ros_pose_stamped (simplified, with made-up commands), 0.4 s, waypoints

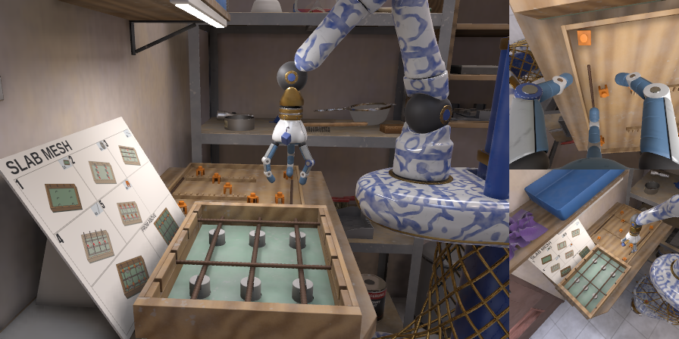R 412 47 102, 1 0 -100, 80 -61 1, 72, tips 0 -44 147, 38 22 147, -38 22 147. Base. Camera 448 1049 390, 5 -96 -26, -100 -5 1
pose: {position: {x: 0.4124, y: 0.0475, z: 0.1024}, orientation: {x: 0.896, y: 0.444, z: 0.004, w: 0.001}}
gripper: {position: 0.0721}
thumb: {thumb_x: 0.0000, thumb_y: -0.0440, thumb_z: 0.1467}
index: {index_x: 0.0381, index_y: 0.0217, index_z: 0.1468}
middle: {middle_x: -0.0382, middle_y: 0.0224, middle_z: 0.1467}
base: {forward: 0.0000, left: 0.0000, turn_left: 0.000}

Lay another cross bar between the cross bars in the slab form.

pose: {position: {x: 0.3760, y: -0.0452, z: 0.0902}, orientation: {x: 0.749, y: 0.662, z: -0.005, w: -0.002}}
gripper: {position: 0.0727}
thumb: {thumb_x: 0.0000, thumb_y: -0.0446, thumb_z: 0.1470}
index: {index_x: 0.0385, index_y: 0.0218, index_z: 0.1468}
middle: {middle_x: -0.0382, middle_y: 0.0226, middle_z: 0.1466}
